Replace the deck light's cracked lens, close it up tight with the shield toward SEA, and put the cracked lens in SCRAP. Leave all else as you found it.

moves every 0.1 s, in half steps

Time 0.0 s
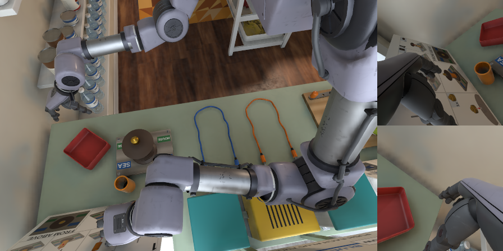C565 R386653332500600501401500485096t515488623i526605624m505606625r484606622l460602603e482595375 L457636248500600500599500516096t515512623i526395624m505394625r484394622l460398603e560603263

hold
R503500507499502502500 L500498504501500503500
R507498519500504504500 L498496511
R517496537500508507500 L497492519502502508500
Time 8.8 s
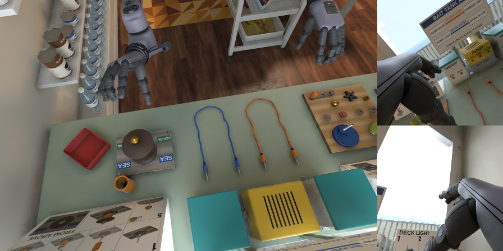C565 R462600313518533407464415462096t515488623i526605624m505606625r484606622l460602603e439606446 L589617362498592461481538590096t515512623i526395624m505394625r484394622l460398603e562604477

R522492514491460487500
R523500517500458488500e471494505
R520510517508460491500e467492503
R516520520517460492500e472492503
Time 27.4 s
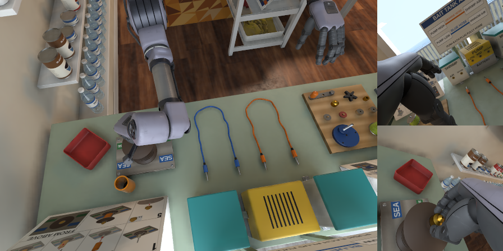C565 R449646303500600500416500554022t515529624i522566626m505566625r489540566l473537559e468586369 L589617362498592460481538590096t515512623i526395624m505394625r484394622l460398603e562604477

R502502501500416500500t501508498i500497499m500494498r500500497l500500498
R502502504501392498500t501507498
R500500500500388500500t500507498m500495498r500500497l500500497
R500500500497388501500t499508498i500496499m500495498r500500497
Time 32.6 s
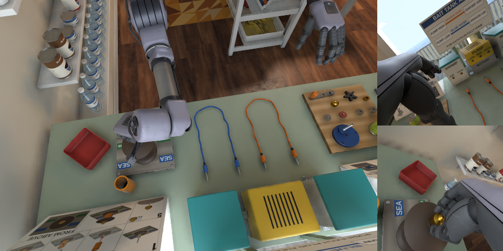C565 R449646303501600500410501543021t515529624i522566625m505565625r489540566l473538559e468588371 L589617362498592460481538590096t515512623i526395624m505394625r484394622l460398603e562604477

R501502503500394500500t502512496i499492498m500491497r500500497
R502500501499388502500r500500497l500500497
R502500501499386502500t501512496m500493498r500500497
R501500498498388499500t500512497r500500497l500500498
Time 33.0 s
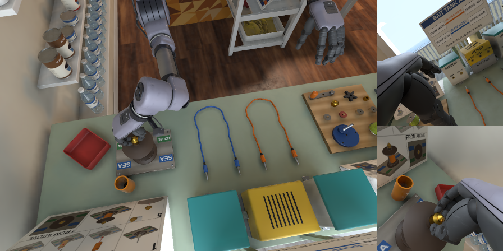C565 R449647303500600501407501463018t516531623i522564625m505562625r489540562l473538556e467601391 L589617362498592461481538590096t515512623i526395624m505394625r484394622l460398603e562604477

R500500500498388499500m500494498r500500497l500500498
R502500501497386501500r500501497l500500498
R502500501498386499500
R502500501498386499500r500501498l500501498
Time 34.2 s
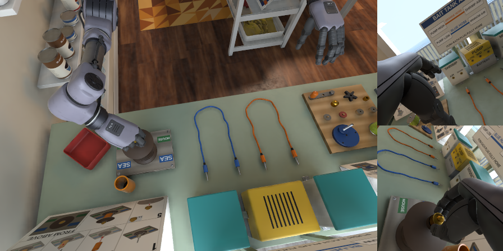C565 R449647303499600499597501476018t515531624i522564625m505562625r488543555l472540551e427598390 L588617362498592460481538590096t515512623i526395624m505394625r484394622l460398603e562604477

R498500499503388499500
R498500499502390501500t500511497
R498500499502388501500t500505499i500497500m500497499
R498500499502392501500t500499500i500500499m500501500
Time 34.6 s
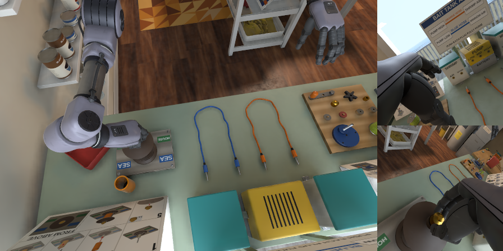C565 R449647303500600499583500555019t515530624i522565625m505563625r488543555l472540551e439585367 L589617362498592460481538590096t515512623i526395624m505394625r484394622l460398603e562604477

R500498500502418501500i500501500
R501498503503464502500t500499500m500501500
Rt500499500m500501500
R499500502501498503500t500499500i500502500m500502500
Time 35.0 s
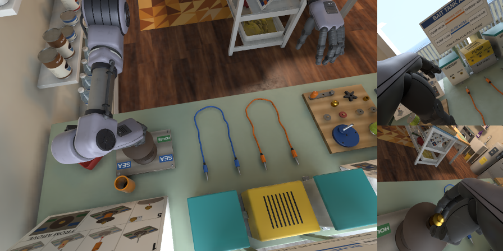C565 R449646303500600500566500575022t515528624i522566625m505565625r488543555l472540551e447576357 L589617362498592461481538590096t515512623i526395624m505394625r484394622l460398603e562604477

Rt500497500m500503500
R500500500i500501500
R498500499500530500500m500502500r500499501l500500501
R498500499500572500500i500501500m500502500r500499505l500499504
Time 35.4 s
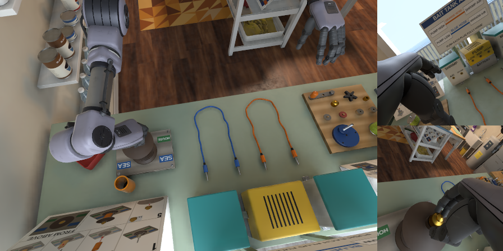C565 R449646303500600500577500564027t515525624i522567625m505567625r488542556l472540551e446578359 L589617362498592460481538590096t515512623i526395624m505394625r484394622l460398603e562604477

R498502503500600500500r500498507l501498505
R501500503498610499500r500498507l501498506
R503500502498610499500i500501500r500499505
R503500502499614497500r500499503l500500503
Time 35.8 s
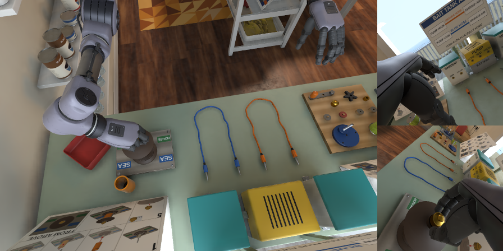C565 R449646303498600501599502488029t515525624i522569625m505569625r489540564l473537558e431593380 L588617362498592461481538590096t515512623i526395624m505394625r484394622l460398603e563604477

R503500502499614497500r500500502
R502500501497612498500
R503500499497614498500r500500501
R503500499498612499500
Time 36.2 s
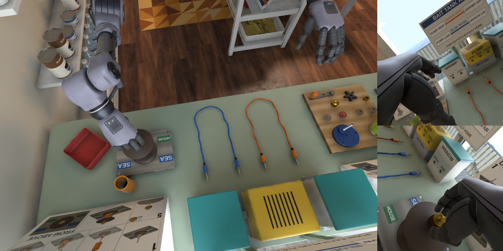C565 R449647304500600501558501418029t515525624i522569625m505569625r489540566l473538559e430603400 L588617362498592461481538590096t515512623i526395624m505394625r484394622l460398603e562604477

R501498498497614501500
R501498498497612501500
R501498498497614501500
R504500498499612502500
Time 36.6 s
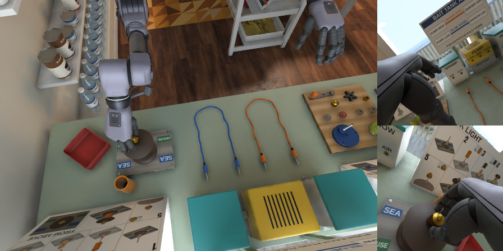C565 R449646304502600501479501402029t515525624i522569625m505569625r489540566l473538559e448608408 L589617362498592461481538590096t515512623i526395624m505394625r484394622l460398603e562604477

R504500498501614503500
R502498497500614504500
R499498497500614504500t500503500i500498500m500497500
R499498497501614503500t500504500i500496500m500495500
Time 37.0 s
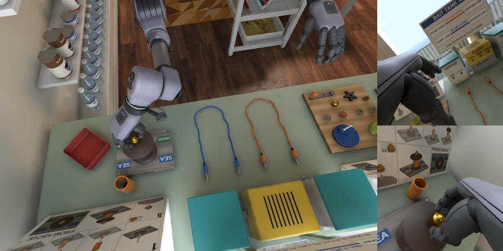C565 R449647303501600500413501450026t515526624i522568625m505567625r489540566l473538559e464605399 L589617362498592461481538590096t515512623i526395624m505394625r484394622l460398603e562604477

R499498497501614503500t500504500
R499498497501614503500t500504500i500496500m500495500
R500496500501586503500t500499500i500496500m500495500
R500496500501546503500t501500500i500501500m500499500
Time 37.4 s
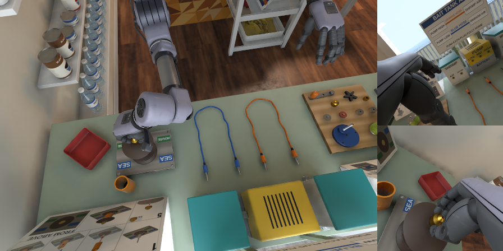C565 R449646303500600499402500518021t515528624i522564625m505563626r489540566l473538559e469596381 L589617362498592460481538590096t515512623i526395624m505394625r484394622l460398603e562604477

R502500501502488501500t501506498i500499499m500498498r500500499
R503500499501432498500t501512497i500496498m500496497r500500497l500500497
R502500501501400498500t500507498i500497499m500496498
R500500500500390500500t500506498i500496499m500495498r500500497
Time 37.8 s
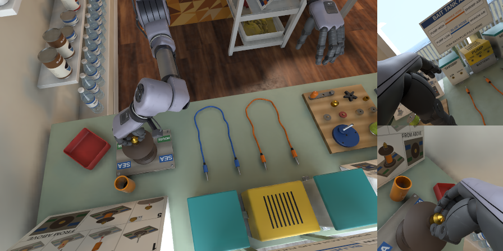C565 R449646303501600501406501467019t515530624i522565625m505563625r489540563l473538556e468601390 L589617362498592461481538590096t515512623i526395624m505394625r484394622l460398603e562604477

R500500500497386501500t500507498i500495499r500500497l500500498
R502500501497388501500t500509498i500495499m500494498l500500498
R502498501498388499500t500511497i500494499r500500497l500500498
R500498500499390497500t500511497l500501498
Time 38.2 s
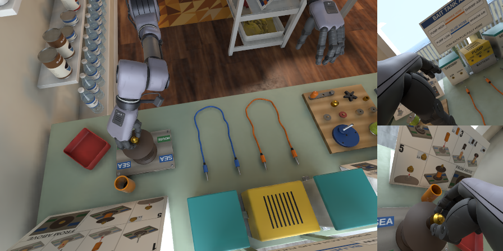C565 R449646303500600501462501408018t515531624i522564625m505563625r489540560l473538554e458607406 L589617362498592461481538590096t515512623i526395624m505394625r484394622l460398603e563604477

R499500502498390499500r500501497l500501498
R499500502498386499500l500501498
R500498500499386497500r500501498l500501498
R500500500502388497500
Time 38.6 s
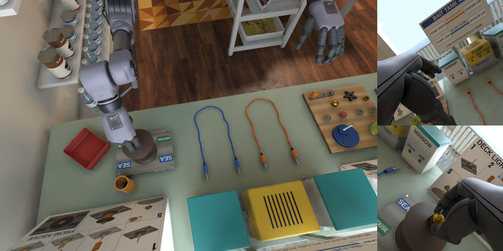C565 R449646304499600500543500410018t515531624i522564625m505563625r488541557l472539552e438606406 L588617362498592461481538590096t515512623i526395624m505394625r484394622l460398603e563604477

R500500500502388497500
R499498502502388497500r500501499l500501499
R499498502501388498500
R498500499501390498500
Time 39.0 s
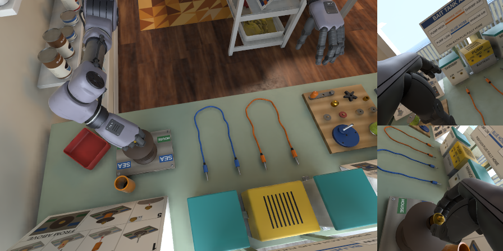C565 R449646304499600499596501472018t515530624i522564625m505563625r488542556l472540551e427598390 L588617362498592460481538590096t515512623i526395624m505394625r484394622l460398603e562604477

R498498499504390498500
R498498499503388499500
R498500499502386501500t500506499i500497499m500497499
R498500499502390501500t499500500i500499500m500499500
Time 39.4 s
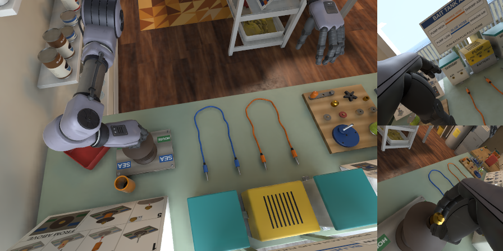C565 R449646303500600499585501552018t515531624i522565625m505563625r488542556l472540550e438586368 L589617362498592460481538590096t515512623i526395624m505394625r484394622l460398603e562604477

R500498500503414502500t500499500i500500499m500501500
R501496503503456502500t500499500i500500499
Rt500499500i500501500m500501500
Rt500499500m500501500
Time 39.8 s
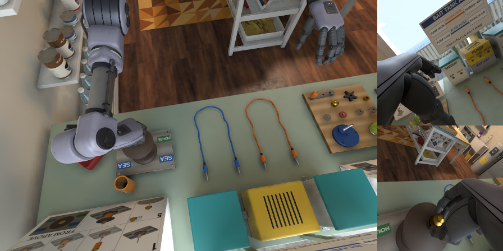C565 R449646304500600500566500575022t515528624i522566625m505565625r488542556l472540550e447576358 L588617362498592461481538590096t515512623i526395624m505394625r484394622l460398603e562604477

Rt500497500i500503501m500503500
R500500500500526500500
R498502499500570500500t500499500r500500501l500500501
R498502503500600500500t500499500i500501500m500502500r500499505l500499504
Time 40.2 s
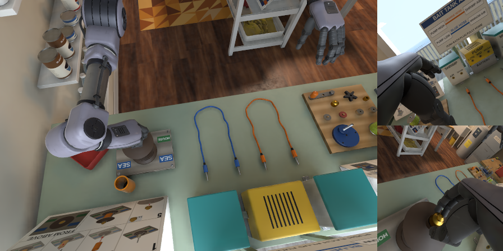C565 R448646303499600500587501549027t515526624i522568625m505567625r488542557l472540551e442582363 L589617362498592461481538590096t515512623i526395624m505394625r484394622l460398603e562604477

R501500503500610500500r500498506l501497505
R502500504499612497500i500501500r500498506l501498506
R501500503499614497500r500499505
R501500503499614497500l500500503
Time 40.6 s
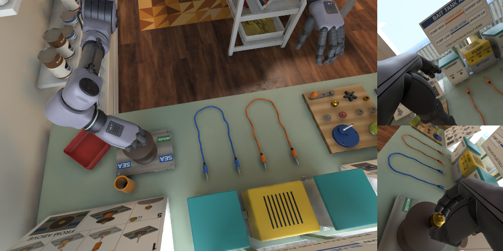C565 R449646304499600501595502468029t515525624i522569625m505569625r489540564l473538558e429596385 L588617362498592461481538590096t515512623i526395624m505394625r484394622l460398603e563604477

R504500500497614498500r500500502l500500502
R504500500497614498500r500500501
R502500501498614499500
R501500498498612499500
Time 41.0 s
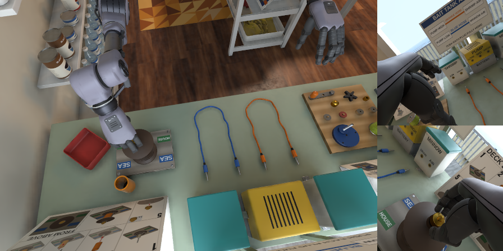C565 R449646304500600501539501408029t515525624i522569625m505569625r489540566l473538559e433605403 L588617362498592461481538590096t515512623i526395624m505394625r484394622l460398603e562604477

R504500498497614501500
R503500499499612502500
R501500498499610502500
R501500498501614503500
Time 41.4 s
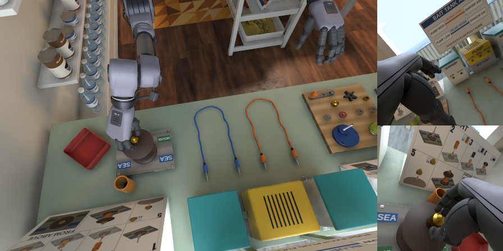C565 R449646303502600500459501409029t515525624i522569625m505569625r489540566l473538559e453608407 L589617362498592461481538590096t515512623i526395624m505394625r484394622l460398603e562604477

R501500498501612503500
R502498497500612504500t500502500i500496500m500497500
R499498497501612503500t500504500i500495500m500495500
R499498497501614503500i499495500m500495500
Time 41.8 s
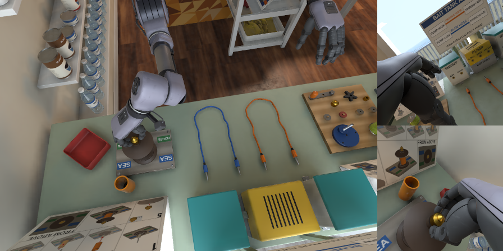C565 R449646303501600500405501470023t515527624i522565625m505565625r489540566l473538559e466603395 L589617362498592461481538590096t515512623i526395624m505394625r484394622l460398603e562604477

R499498497501614503500t500504500i499494500m500495500
R500498500501588503500t500499500i499494500m500495500
R499498502502544501500t500501500i500498499m500498499
R502500504502488501500t501507498i500497498m500496497r500500499l500500499
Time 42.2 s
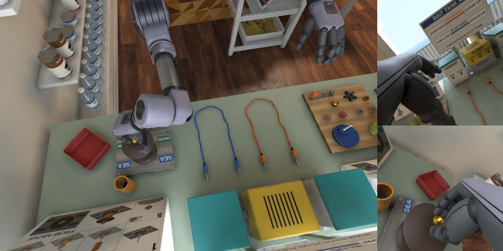C565 R449646303500600499402500517020t515528624i522562626m505564626r489540566l473538559e469595380 L588617362498592460481538590096t515512623i526395624m505394625r484394622l460398603e562604477

R503502502502432501500t501514497i500496498m500494497r500500497l500500497
R503502502501400498500t501514496i500494498
R501500503500388500500i499493498m500493498r500500497l500500498
R501500503499386502500m500492497r500500497l500500498
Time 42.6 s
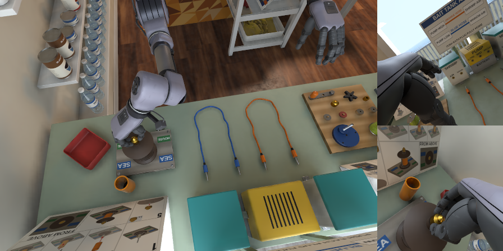C565 R449646303500600500415501448017t516531624i522562625m505564625r489540562l473538556e466603395 L589617362498592461481538590096t515512623i526395624m505394625r484394622l460398603e562604477

R501500503500388500500l500500498
R498500503498386499500t499511497r500500497l500500498
R498500503498386499500
R498500503498386499500r500501497l500501498
